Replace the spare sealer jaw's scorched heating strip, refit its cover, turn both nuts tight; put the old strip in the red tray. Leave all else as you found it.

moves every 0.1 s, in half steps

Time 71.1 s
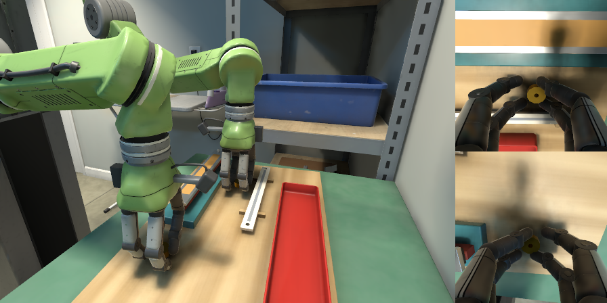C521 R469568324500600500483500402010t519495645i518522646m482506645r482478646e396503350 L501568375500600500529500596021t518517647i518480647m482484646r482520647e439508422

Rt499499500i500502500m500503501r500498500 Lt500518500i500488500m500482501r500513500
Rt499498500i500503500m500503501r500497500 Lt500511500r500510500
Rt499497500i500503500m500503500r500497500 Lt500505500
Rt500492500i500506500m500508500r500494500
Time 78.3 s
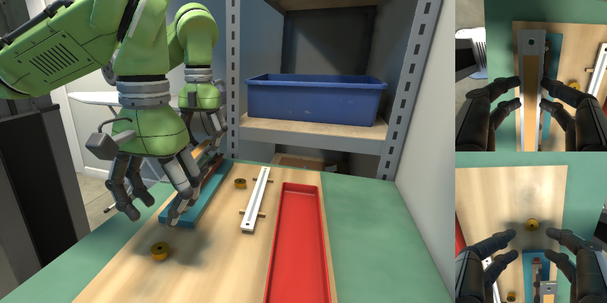C521 R470551327500600500404500528041t518472646i518529647m482528646r482472647e398504350 L478551390500600499596499473024t518519645i518479646m482479646r482519645e421509436

R517500553 L438498544
R520500564 L440500542
R521500574 L447500537
R516502577 L457500528
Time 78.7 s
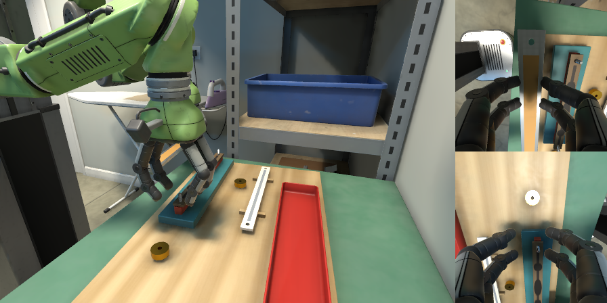C521 R474552342500600500404500528041t518472646i518529647m482528646r482472647e400505352 L466551398501600499596499473024t518519645i518479646m482479646r482519645e409510445

R509502571 L466500521
R504502562 L477500514
R501500552
R500500542
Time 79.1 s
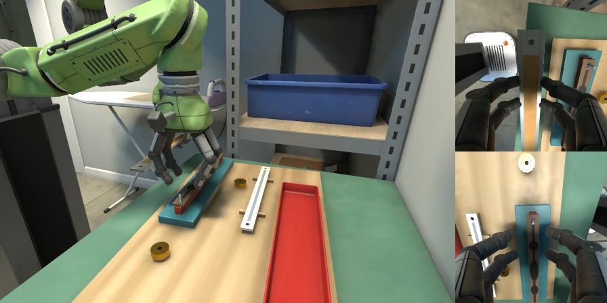C521 R476552354500600500404500528041t518472646i518529647m482528646r482472647e400506354 L462551401500600499596500473024t518519645i518479646m482479646r482519645e405511449

R499500532
R498500520
hold
hold
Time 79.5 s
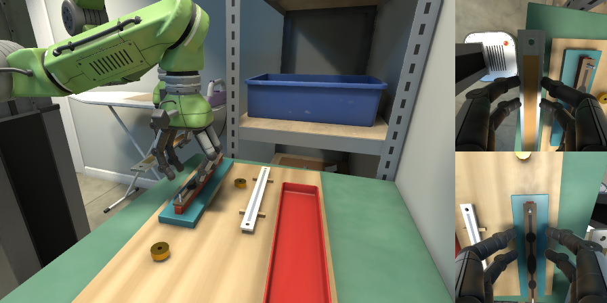C521 R476552358500600500404500528041t518472646i518529647m482528646r482472647e400506355 L462551401500600500596500473024t518519645i518479646m482479646r482519645e405511449

hold
hold
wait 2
R500498500
hold
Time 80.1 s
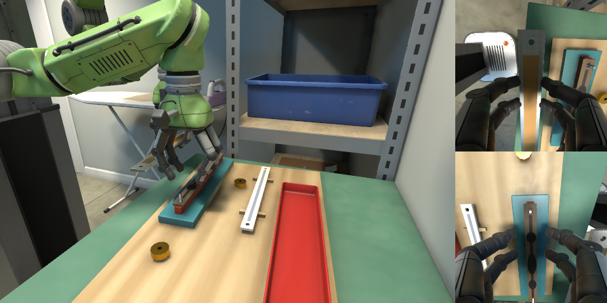C521 R476552358500600500404500528041t518472646i518529647m482528646r482472647e400506355 L462551401500600500596500473024t518519645i518479646m482479646r482519645e405511449

hold
R498500500
R498502500t500502500i500497500m500498500r500502500
R498510500t500504500i500493499m500493499r500507499
R498522500t500516495i500476492m500476492r500524492
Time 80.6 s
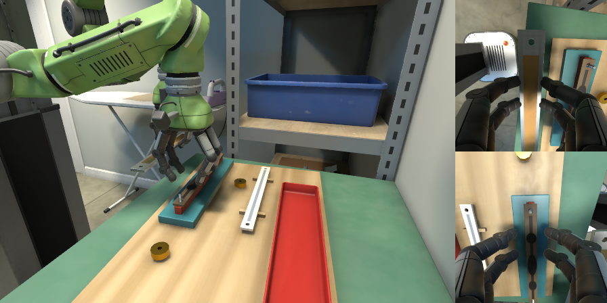C521 R476553358500600500404500528036t518474646i518526646m482525646r482474646e400506355 L462551401500600500596500473024t518519645i518479646m482479646r482519645e405511449

R498528500t500503500i500494499m500495499r500505499
R498530502t500496501i500507502m500507502r500493502
R498526502
R498516502m500508502
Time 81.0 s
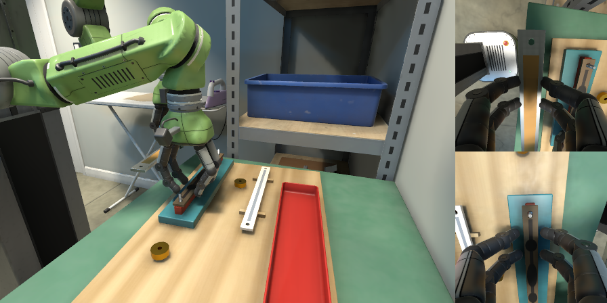C521 R476560358500600500404500528031t518475646i518523646m482523646r482477646e400509355 L462551401500600500596500473024t518519645i518479646m482479646r482519645e405511449

R500506500
hold
hold
hold
Rt500504500i500494500m500495500r500505500
